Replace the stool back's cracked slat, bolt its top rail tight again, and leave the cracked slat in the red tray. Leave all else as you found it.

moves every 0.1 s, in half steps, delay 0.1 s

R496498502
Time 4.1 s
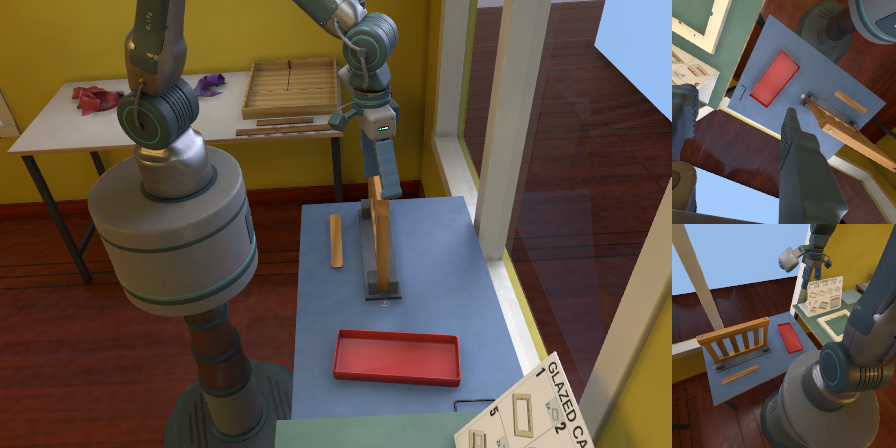C539 R509647462499600500472499596090e434531489

B501500494
B503499480
B505497463
B507496449
B509495441
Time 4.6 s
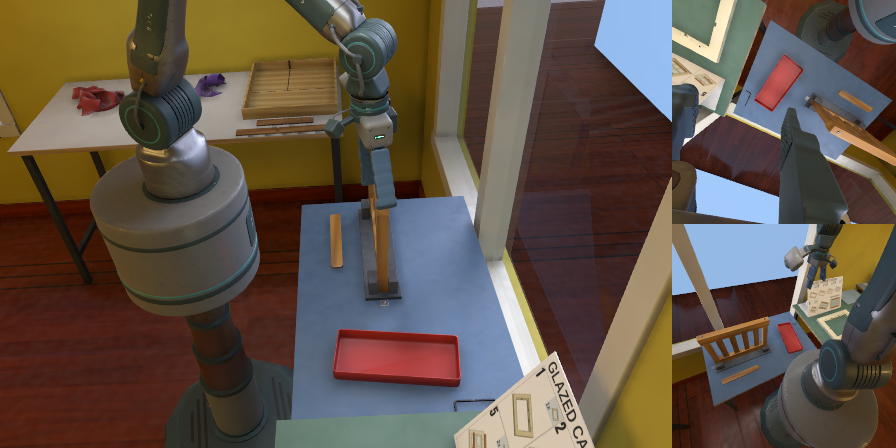C539 R507647453499600500479499598090e435531486

B509495440
B507496447
B505497462
B503499480
hold
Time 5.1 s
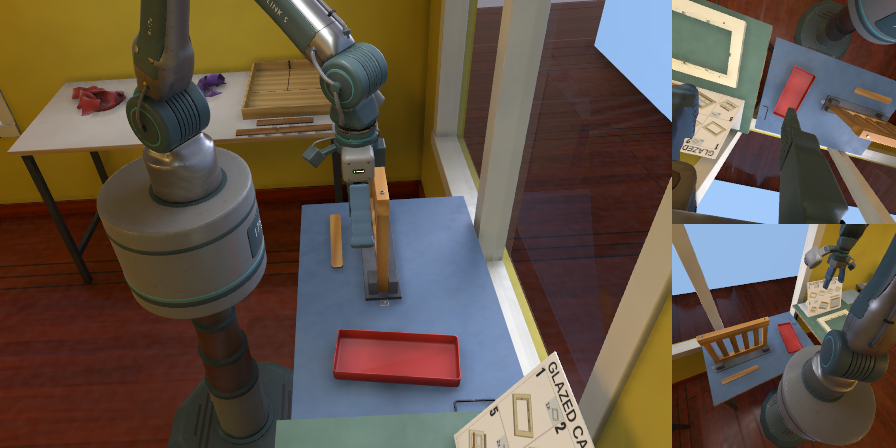C539 R501647432499600501498499600090e436531478

R499496504
hold
hold
R513532503502500504500
R529568502505498506500
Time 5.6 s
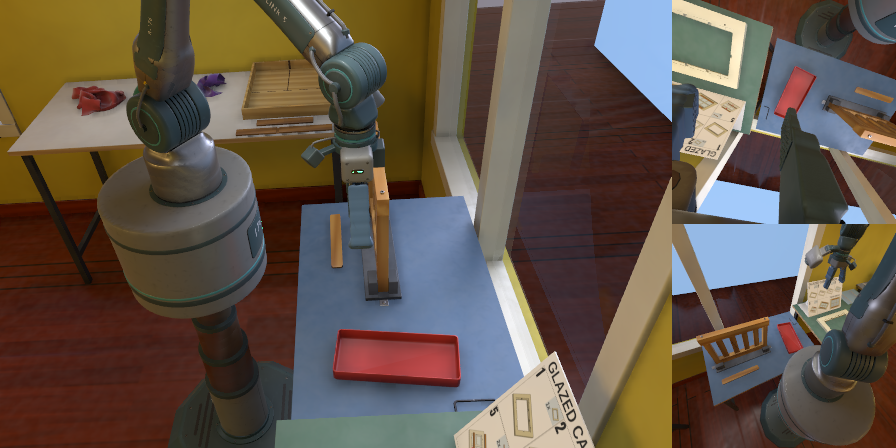C539 R501648432499600501498499600090e436531477

R544596501507498510500
R547606501507498510460
R548612504504498508460
R548610504504498505460
R548610504502500504460
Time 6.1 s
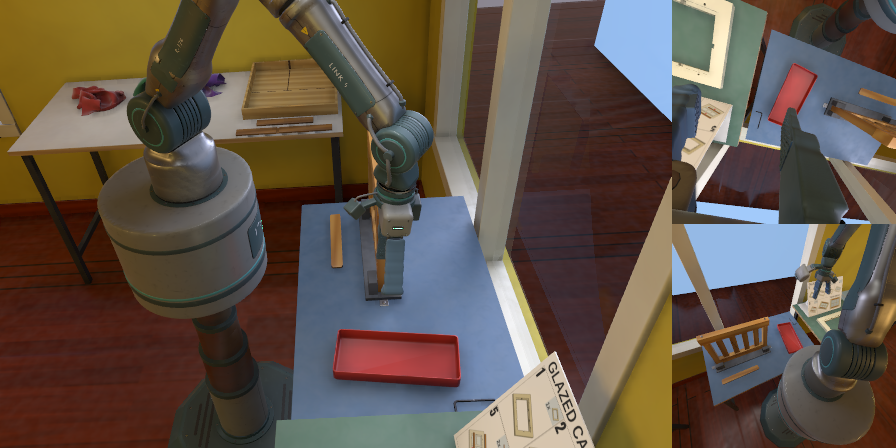C539 R514676432489599506497493600080e459544465

R549612502500500503461
R552612502
R554610501500498500500
R554610501
R553610503498500496500
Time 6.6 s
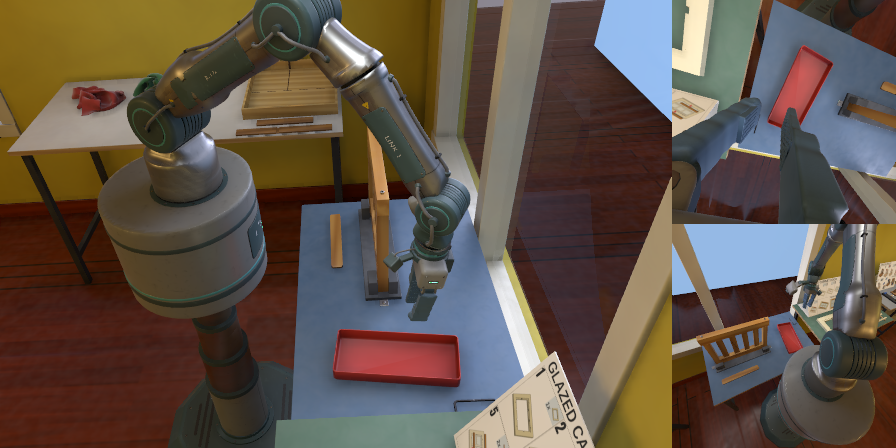C539 R528707432485599508496491600030e481568457

R556608503495500494500
R559608502495500491500
R558608499495500491500
R558608494494500488500
R562606485494502485500
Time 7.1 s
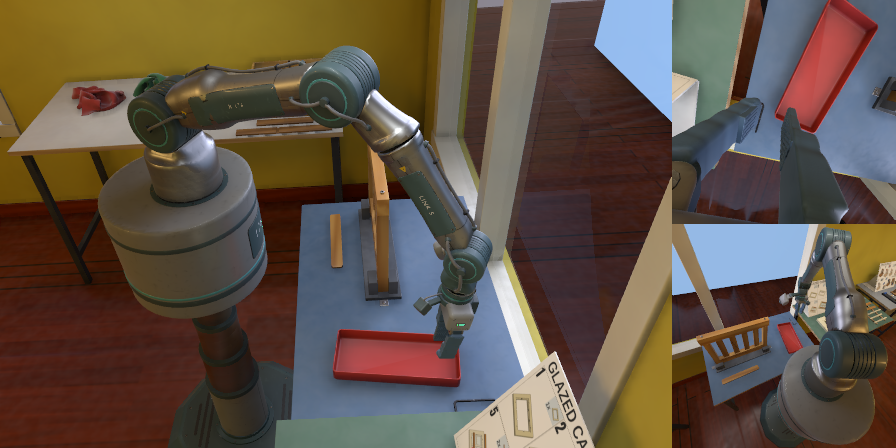C539 R544738433489599505496495600030e495596455

R560604478494504485500
R548598477493504487500
R535588481494504488500
R519570489
R506550495498500493500
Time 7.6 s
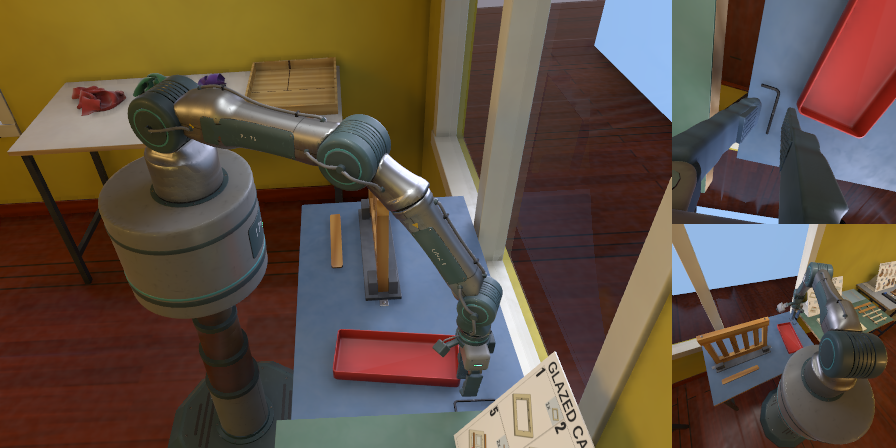C539 R557765428498600501499499600030e500627454

R501524498
hold
R500496500498500499500
hold
hold
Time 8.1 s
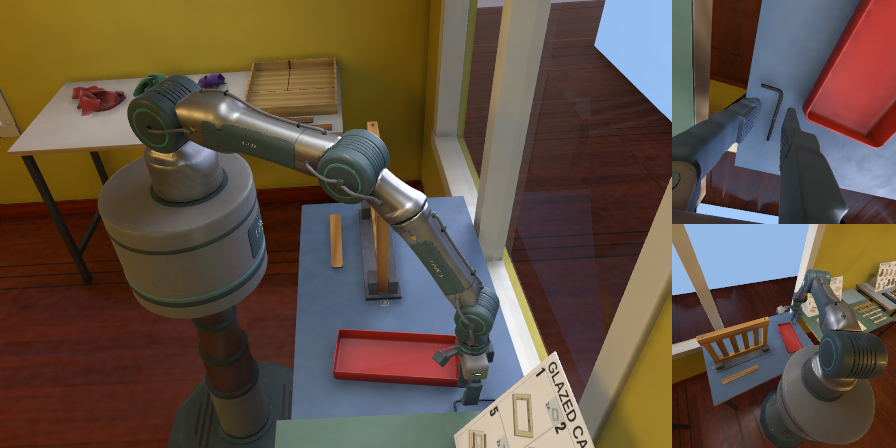C539 R557770427500600500498500600030e499634454

R496496502
hold
R498508496
R499528484
R496542482
R498540486
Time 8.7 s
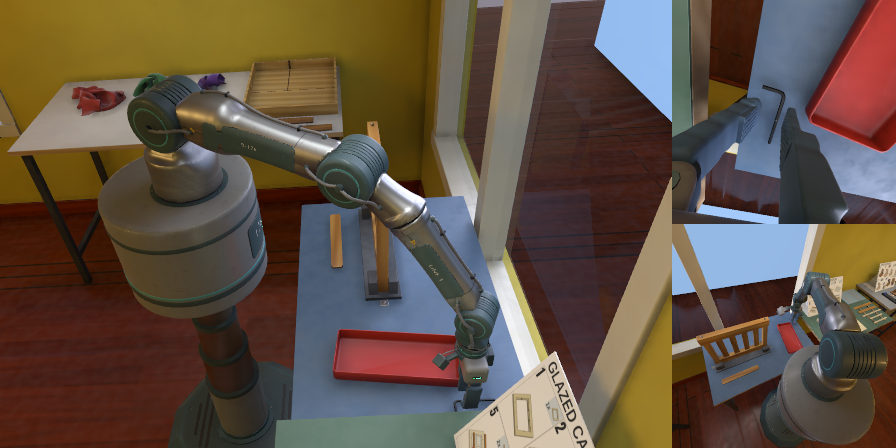C539 R557773426500600500498500600030e498639453

R496528495498498499500
R497510500
hold
R496508502500500500500
hold
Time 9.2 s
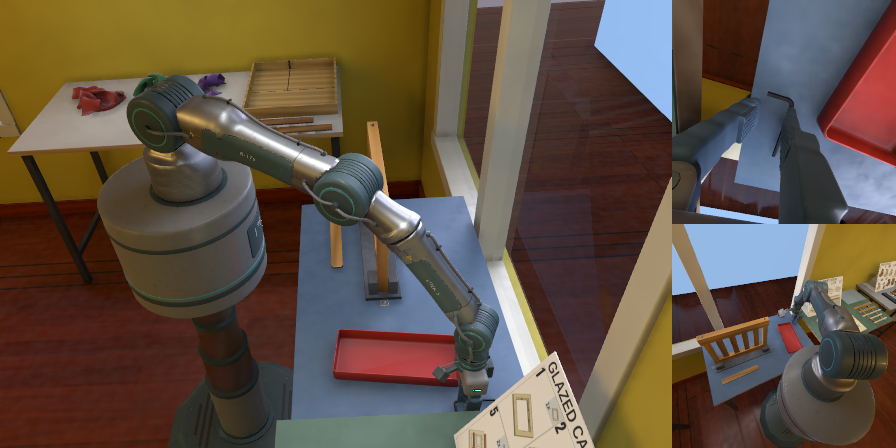C539 R557779424500600500498500600030e497646453

hold
R483506502
R466504504
R442504506
R426504508
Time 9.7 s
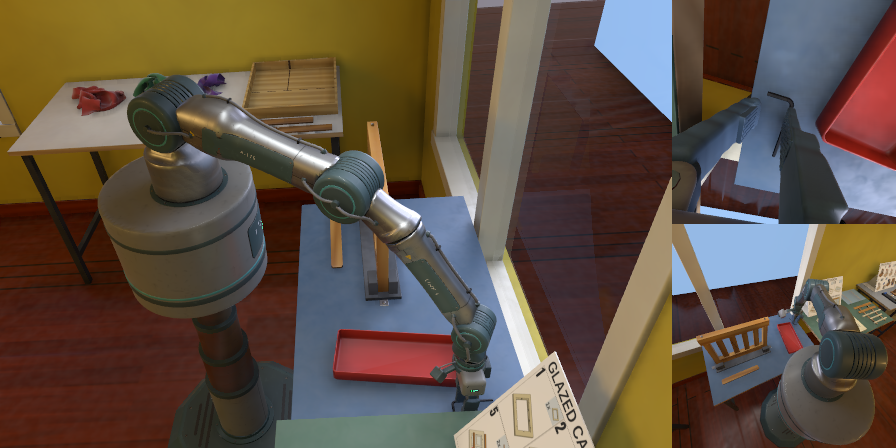C539 R555779424500600500498500600030e497643452

R418504508
R417506509
R417506509
R417506509
R417506509
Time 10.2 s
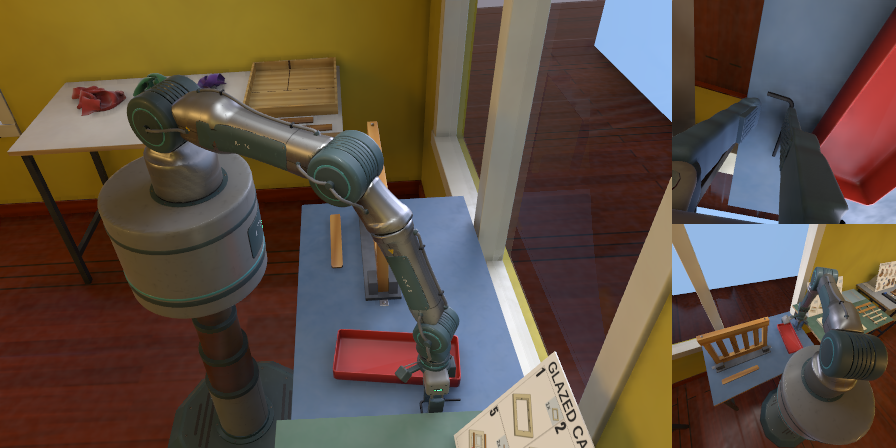C539 R536779424501600500498501600030e496630447

R417506509
R417506509
R420506509
R417508509
R417508509
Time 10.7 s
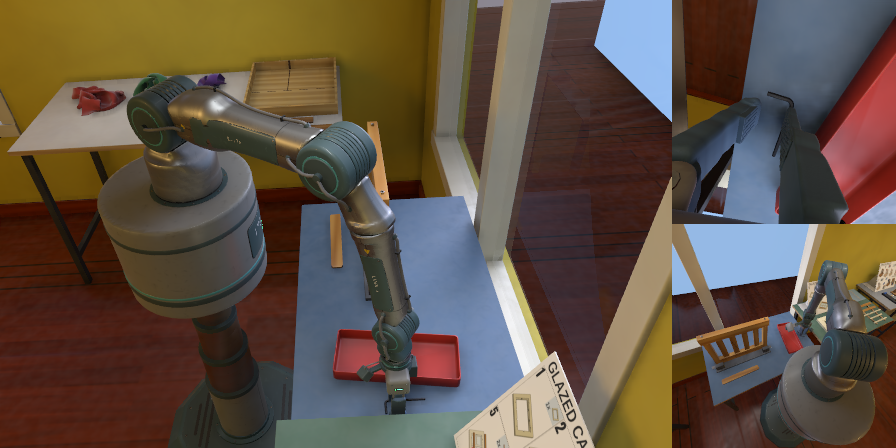C539 R516778426501600500498500600030e492622441

R417508509
R419508511
R419508511
R417508509
R417508509
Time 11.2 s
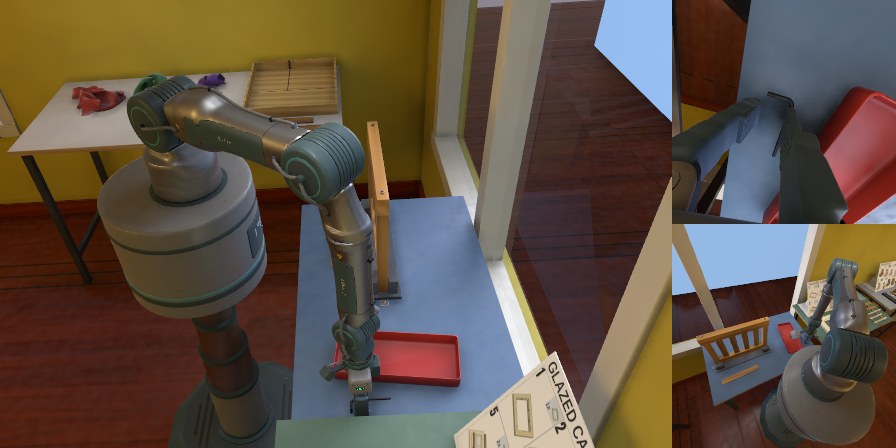C539 R496778427501600500498500600030e487619434

R417510509
R417510509
R419510511
R427510510
R437510507
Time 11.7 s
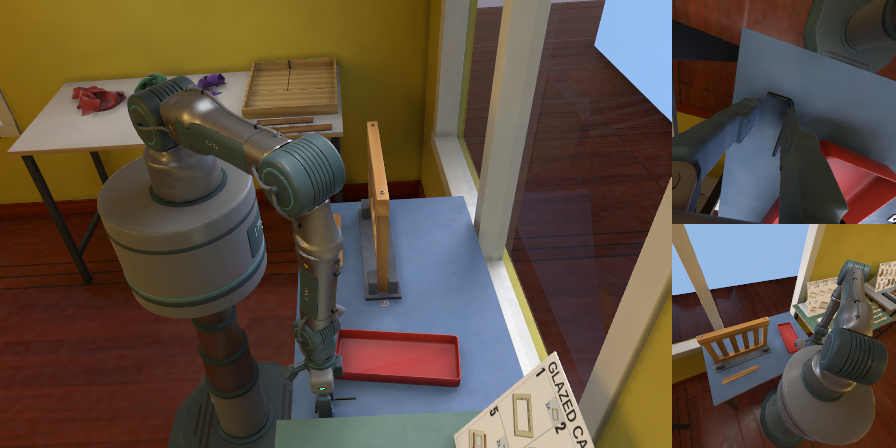C539 R476778428501600500498500600030e478618425

R451510505
R462510506
R478510506
R488510506
hold
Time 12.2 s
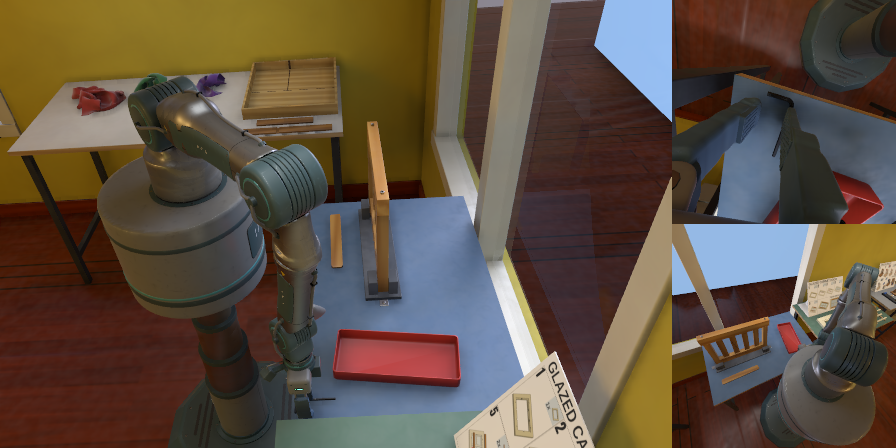C539 R466778428500600500498500600030e472619419

hold
R481508505
R469508504
R465506503
R466506502
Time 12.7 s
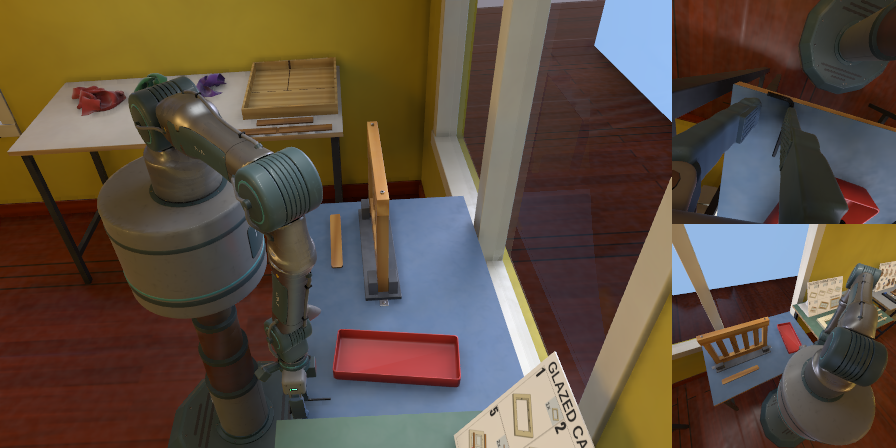C539 R463778428500600500498500600030e471619418

R468504503
R469502504
R479496504
R489490504500500500494
R491486505
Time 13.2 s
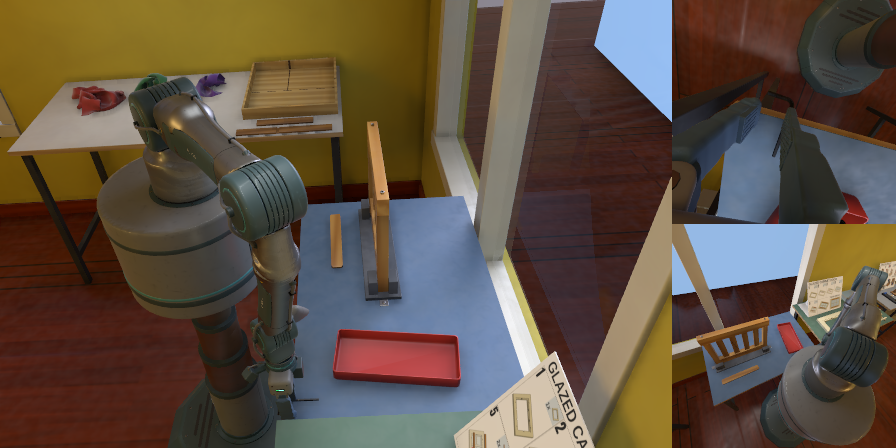C539 R457778427500600500498500600030e465620414

R485484509
R481486511498500499500
R480492513
R487496510
hold
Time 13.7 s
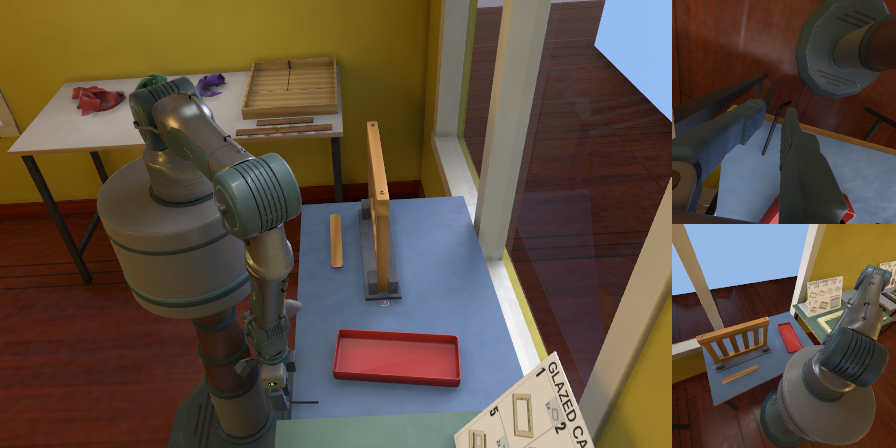C539 R453775430501600500498500600024e463618413

hold
hold
hold
R496496502
hold
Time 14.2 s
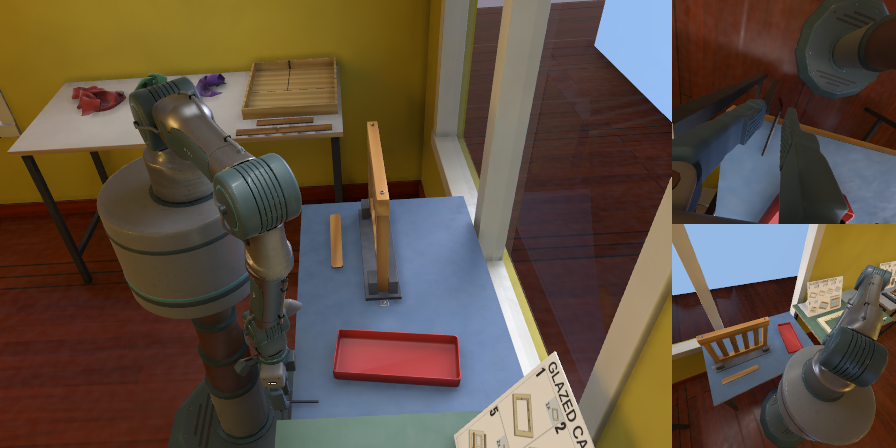C539 R453775430501600500498500600024e463618413

hold
hold
R499502502
R499518502500506500500
R500536500502510501500
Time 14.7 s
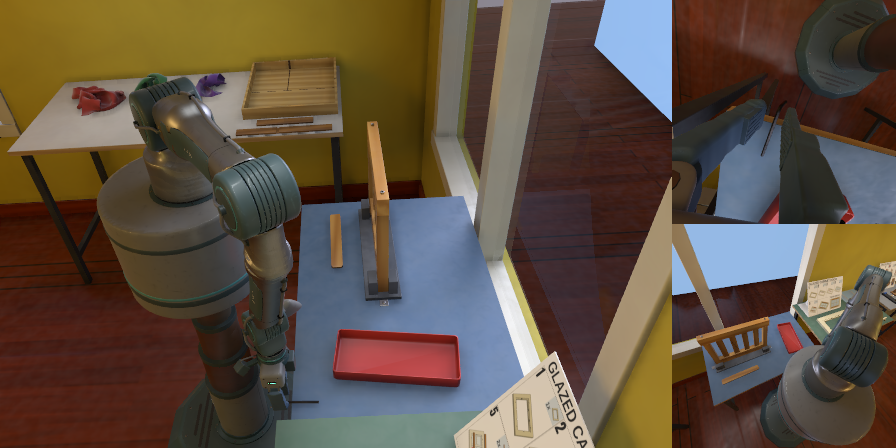C539 R453776430501600500498500600024e463618413

R501542498502508501500
R501536496500504500500
R498518496
R498504496
hold
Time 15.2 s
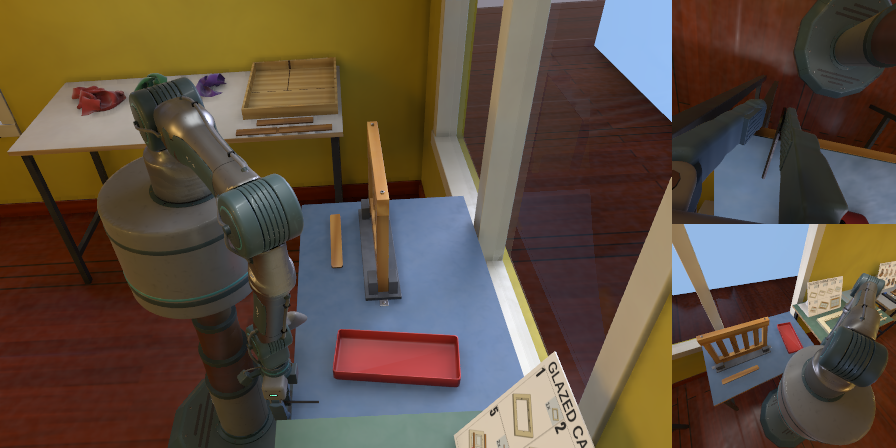C539 R453785429500600501503499600024e463627412

hold
R499498502499500502476
hold
hold
hold
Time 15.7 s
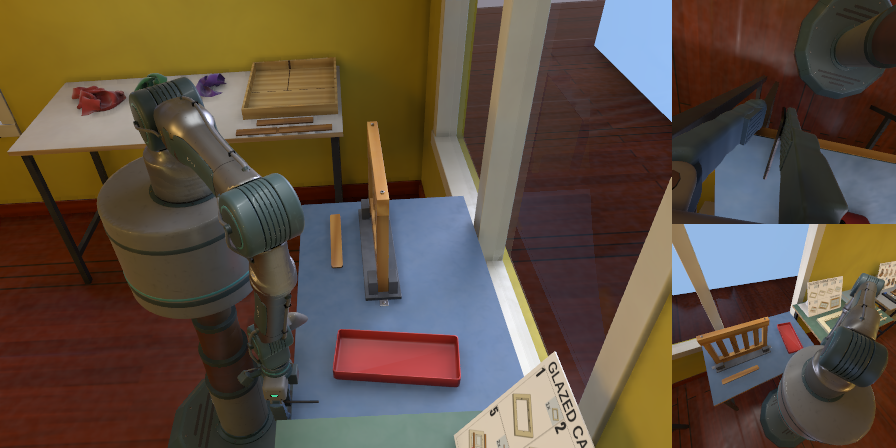C539 R453785429499600500503500600018e464627412

hold
hold
hold
hold
R498462506
R496426515503502500500
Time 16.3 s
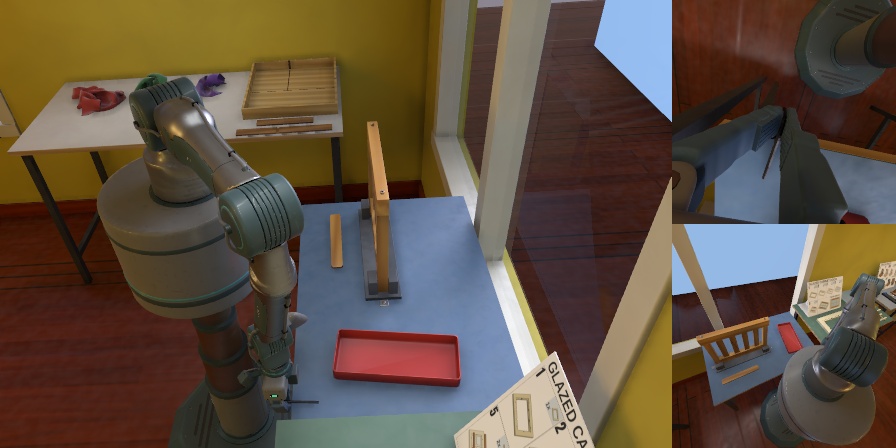C539 R453784429499600500503500600004e464627412

R496408542509504505500
R495406569514506511500
R507404583515504514500
R516404588513500515500
R523404585512496514500
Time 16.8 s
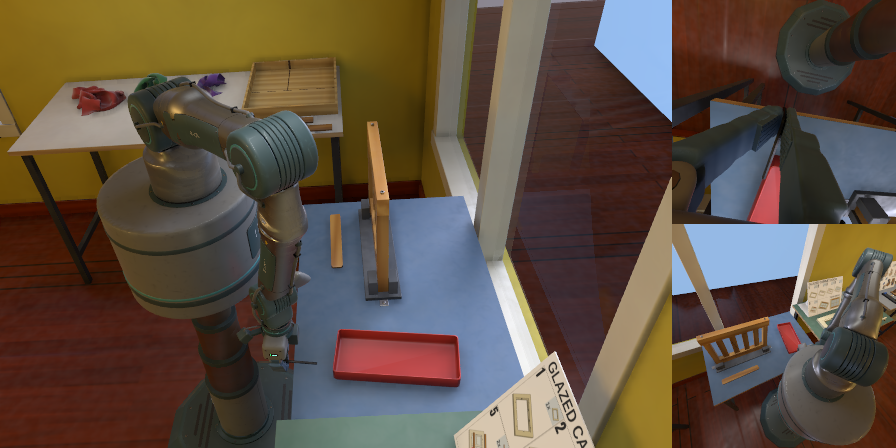C539 R454759443492599509507492599004e470605420

R525404582510494513500
R526404581506492512500
R530404579503490510500
R536406578500488507500
R540408573496486505500
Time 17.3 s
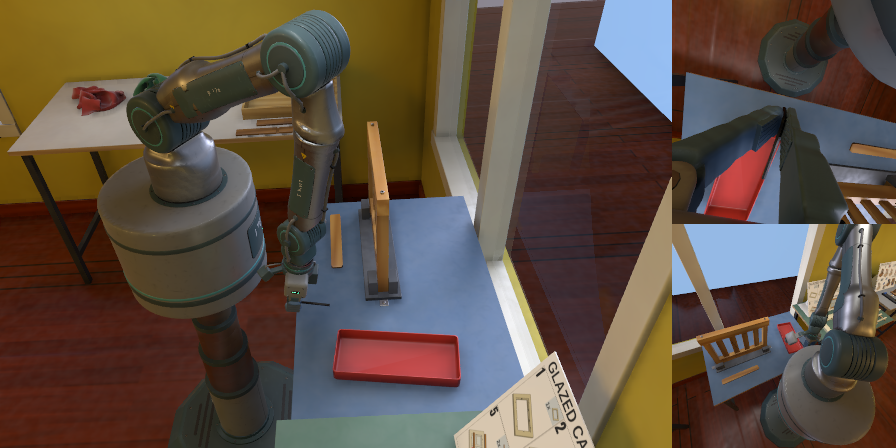C539 R462734465480597511501489599004e483579448

R548412569496486502500
R556414568494488498500
R563418569494492495500
R569420571496494492500
R576424568496496489500
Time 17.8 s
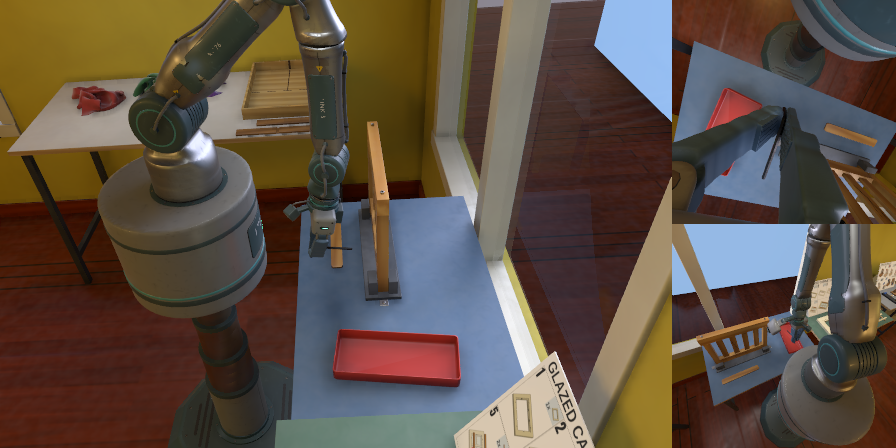C539 R477711484481598503490495599004e479555481

R583426566497498488500
R586428566497502488500
R587430564500504487500
R587430564500506487500
R587432561501508488500
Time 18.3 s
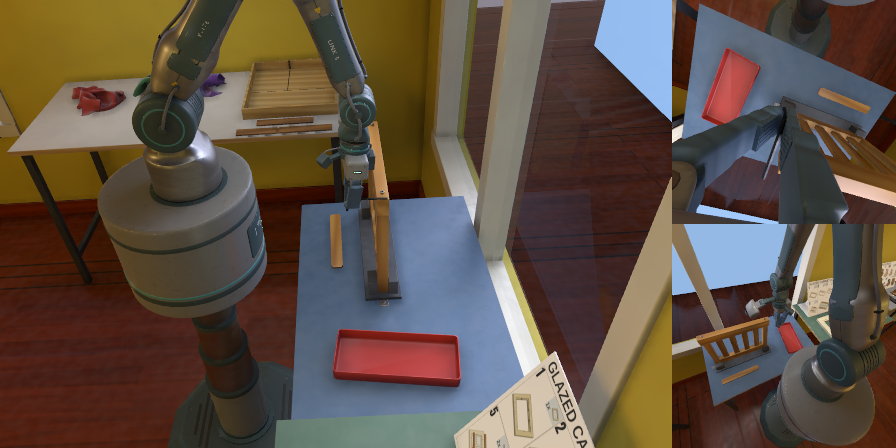C539 R499692502492600499491500600004e465542499

R579436558501508488500
R568446550502508491500
R546478535502506494500
R525508519501504496500
R510514507
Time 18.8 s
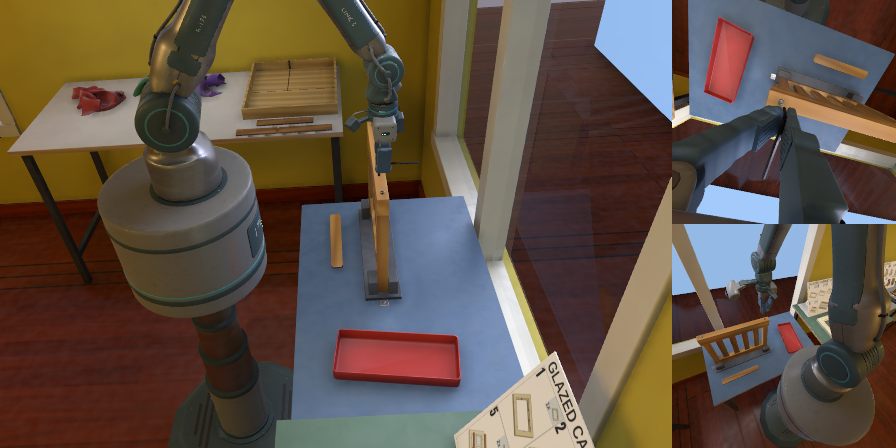C539 R517681515499600500498500600004e460540505

hold
hold
hold
hold
R500500497
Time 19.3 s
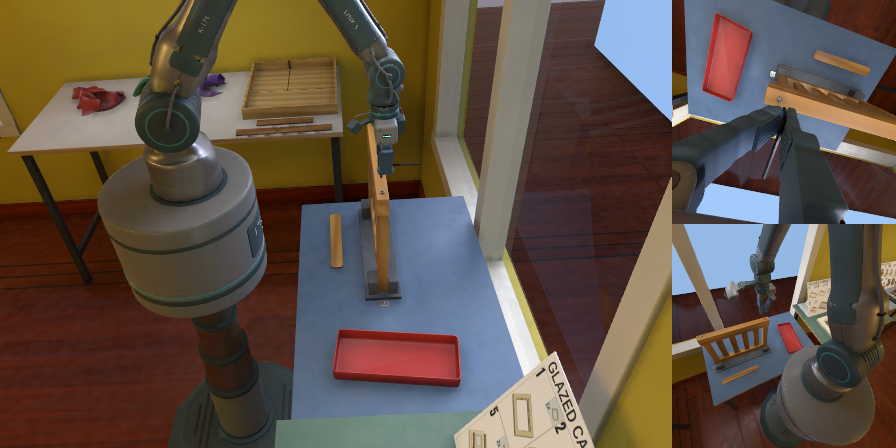C539 R518682515500600500498500600004e462541506

R498498496
hold
hold
hold
hold
R496516492503498500500
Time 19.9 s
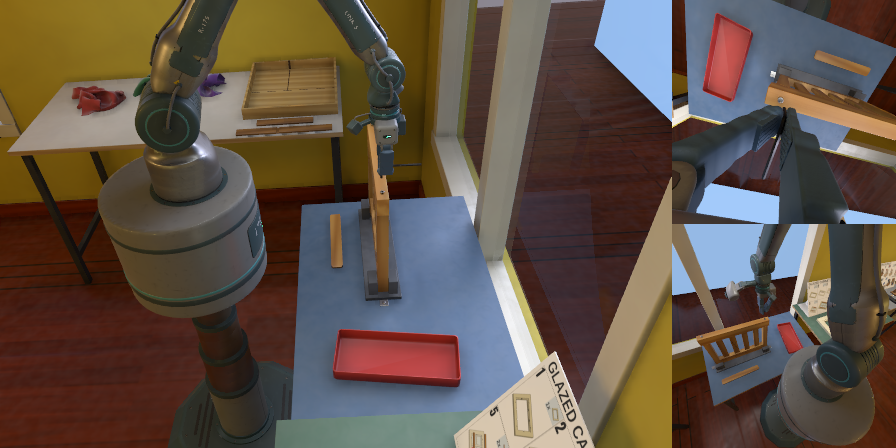C539 R518682515500600500498500600004e462541506

R494534485503496500500
R496534489
R498524496
R497514500
R499508502
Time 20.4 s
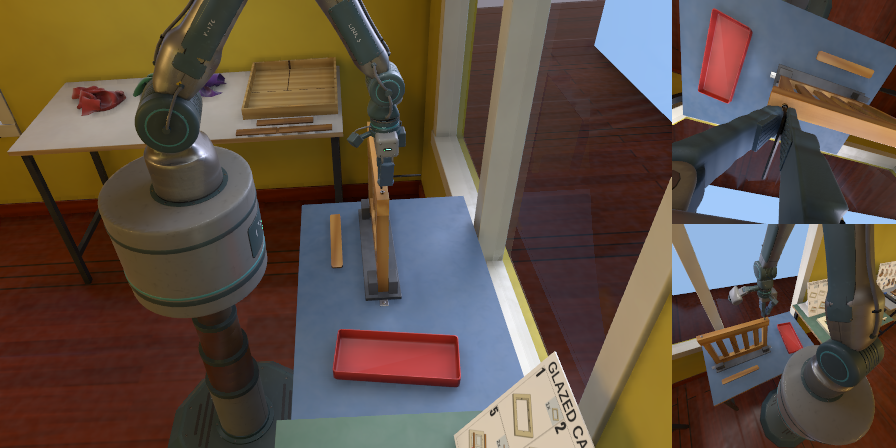C539 R518689513500600501496499600004e467544505

R500504500
R500504500
R500504500
hold
R497502498
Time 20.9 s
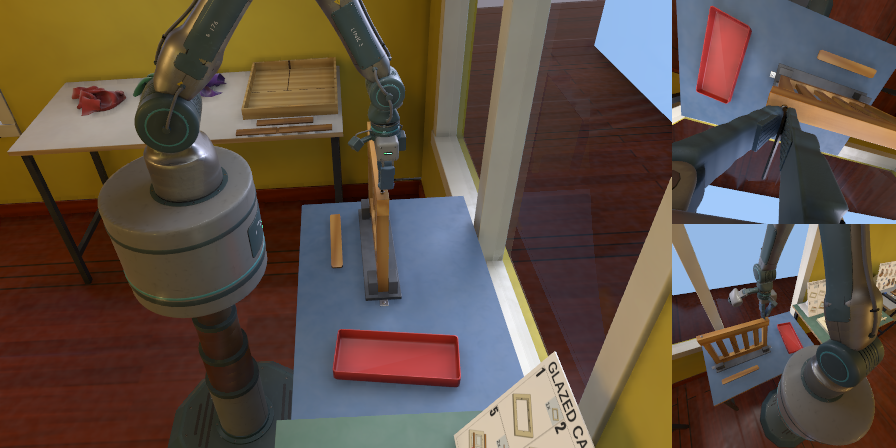C539 R518691513500600501496499600004e469545506

R497502498
R497502498
R497502498
hold
hold
R497502500500482500500
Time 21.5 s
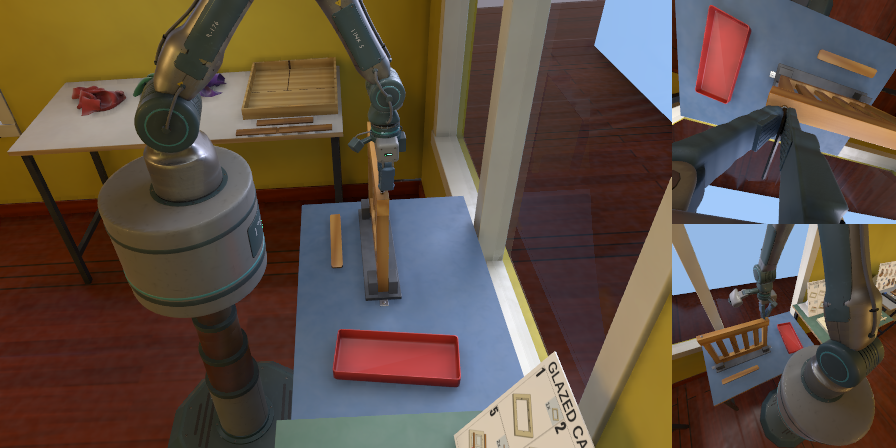C539 R518692513500600501496499600004e469546506

R497502500500462500500
R496502502500444500500
R495502504500430500500
R493502502498422499500
R493502502497420500500
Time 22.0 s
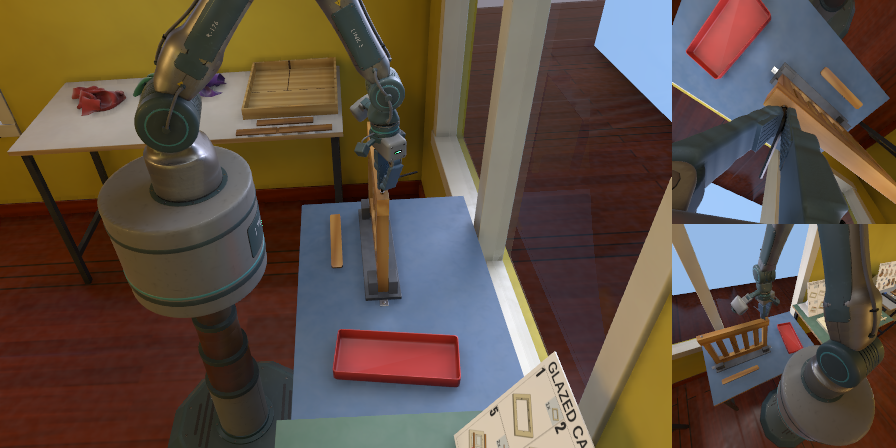C539 R518692514500600501452499588004e469546506

R493502500499420502500
R493502500499426502540
R496502499500454500540
R497502498500482500540
R498502496500496500540
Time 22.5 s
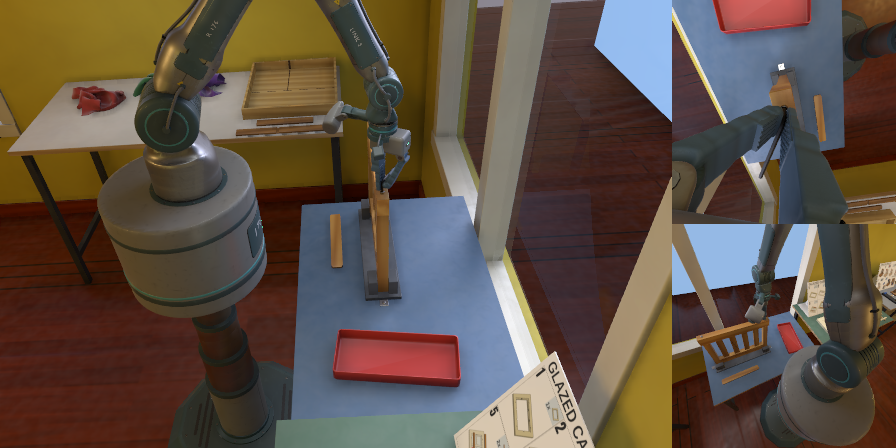C539 R516692515499600501412499547004e469546507

R500502497498500499540
R500502497498500499540
R500502497500500500540
R500498497500500500540
R500498497500500500540
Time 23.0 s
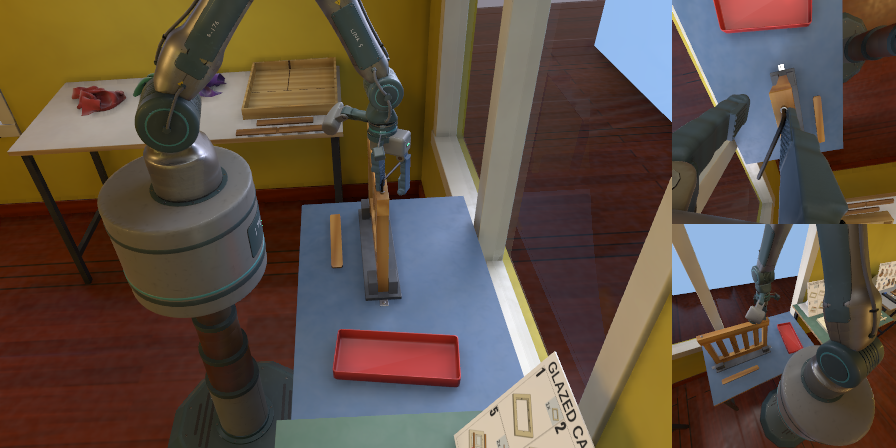C539 R516693515498600500411499546055e469546507

R500498497501500498533
hold
hold
R497496500
R485496506498502499500
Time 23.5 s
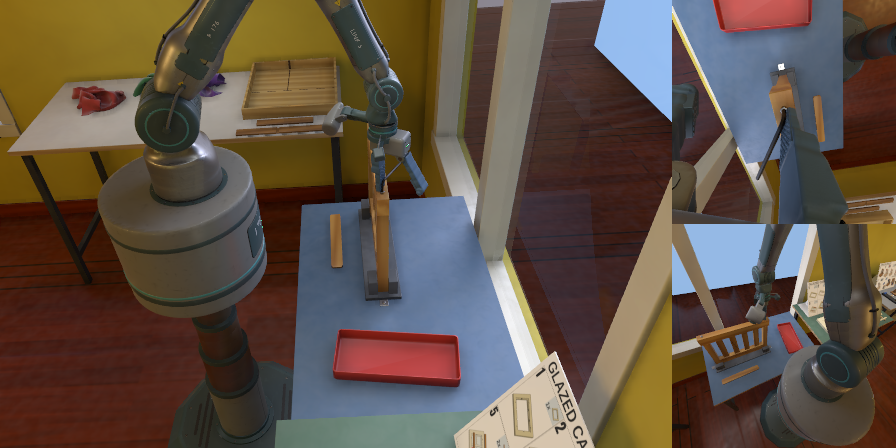C539 R516693515499600501411499546090e469546507

R468498508498504499500
R461498488500504497500
R465498460
R488498437
R515502428
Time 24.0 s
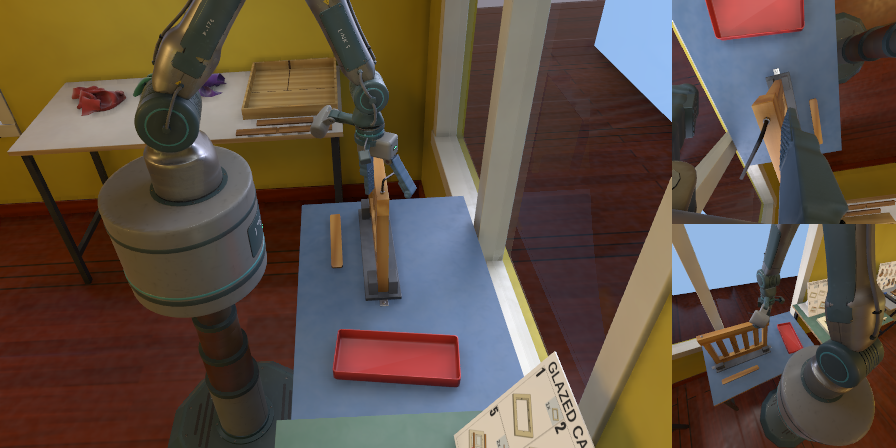C539 R509692510500600500412500548090e466543505

R546502440
R568500461
R580496498
R578496532
R558498562
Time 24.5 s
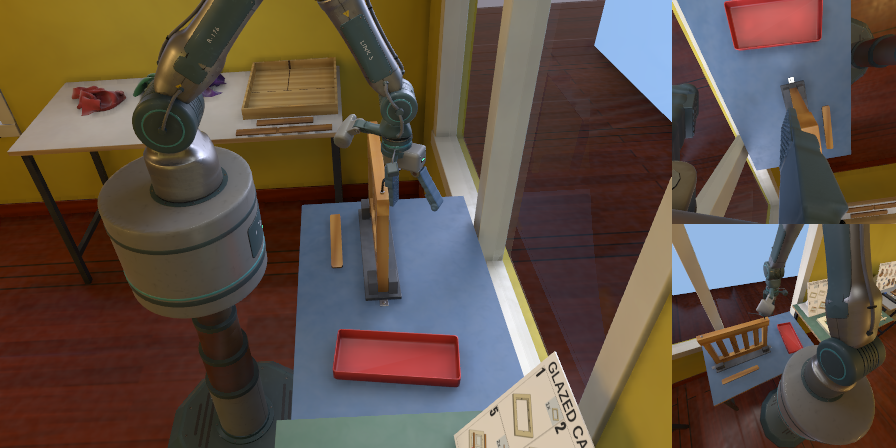C539 R526693501499600501413499548090e472548499

R532498580
R501496584
R476496575
R456498557501508498500
R444498543503516500500
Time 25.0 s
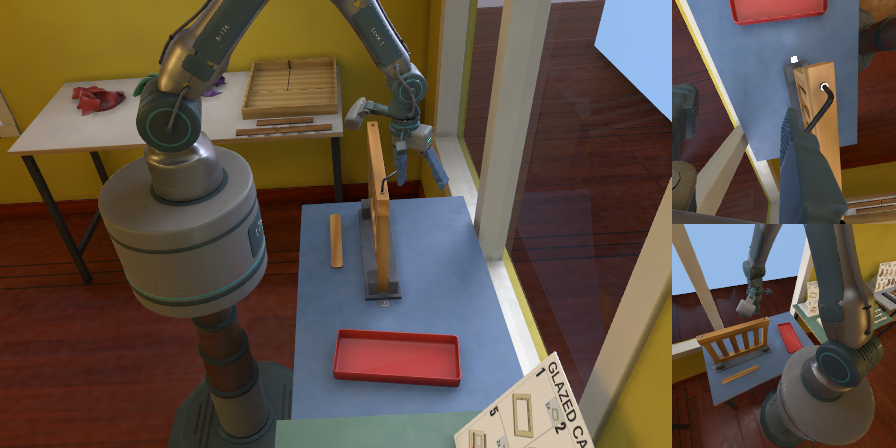C539 R528693521500600499413500549090e475551510

R425498523503522500500
R410498502502526501500
R411498472502526501500
R423498443502526501500
R449498418500528500500
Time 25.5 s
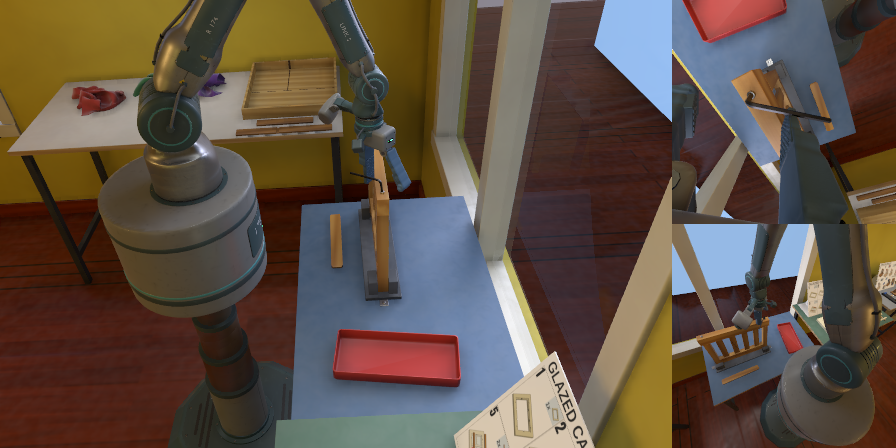C539 R508693522500600500426500567090e466544512

R478498407500528500500
R512498409500528500500
R543498417499528502500
R568498441499526502500
R584498469499526502500
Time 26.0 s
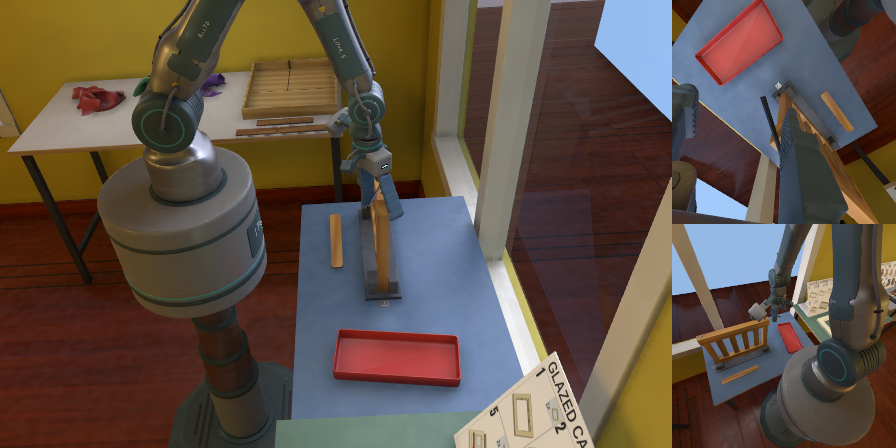C539 R510693499500600501446499584090e466543499

R588498504498528499500
R580498537498528499500
R559496568498526499500
R535496585500526497500
R499496593500526497500
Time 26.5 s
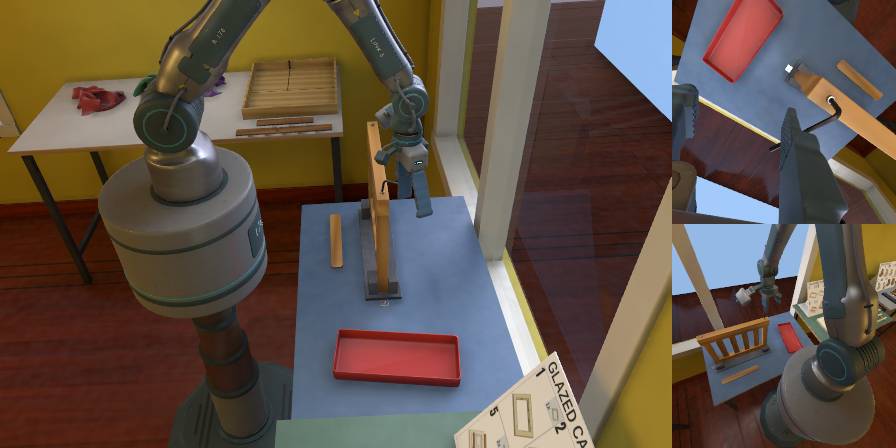C539 R530693507499600500470500595090e475550501

R467498588501526498500
R438498571501526498500
R419498546503528500500
R407498512503528500500
R407498479503526500500
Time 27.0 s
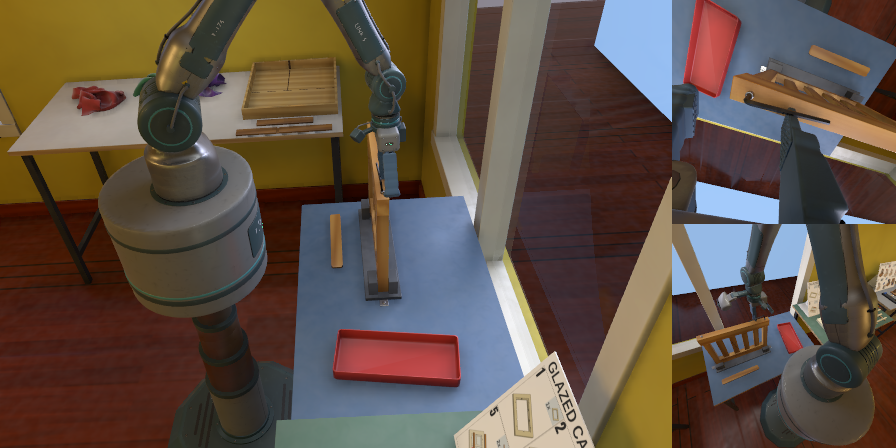C539 R517693525500600500496500600090e470547513

R420498446502526501500
R440498431502526501500
R467498452500516500500
R489498481
hold
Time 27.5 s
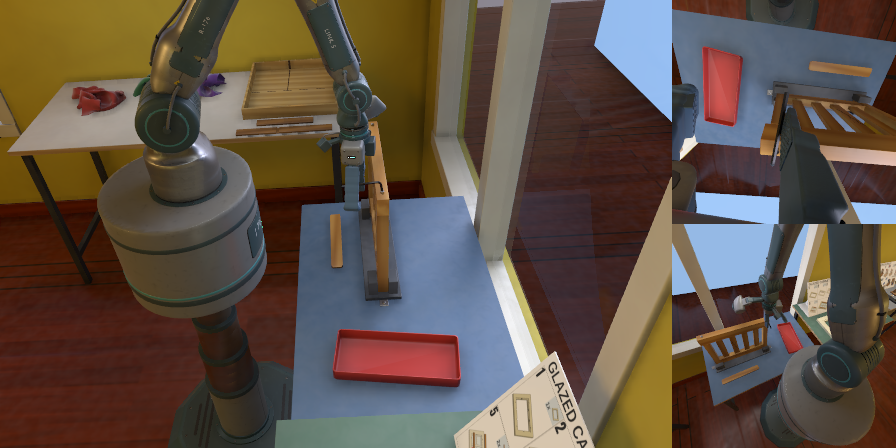C539 R501693513501600501516499599090e463541507

hold
hold
hold
R504498458500512500500
R515498421500524500500
